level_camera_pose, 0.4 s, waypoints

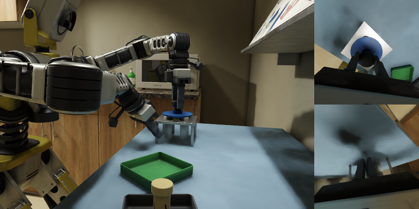R 3 207 755, 53 77 35, -55 0 84, 10. L 73 115 798, 0 100 -1, 25 -1 -97, 42. Base. Camera 1062, 0 15 99, 100 -2 0
R501552439553577535445500584010 L518529449500600499525499403042 B500500500

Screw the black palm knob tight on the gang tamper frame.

R501552439553577535445500584000 L518529449501600499442500418030
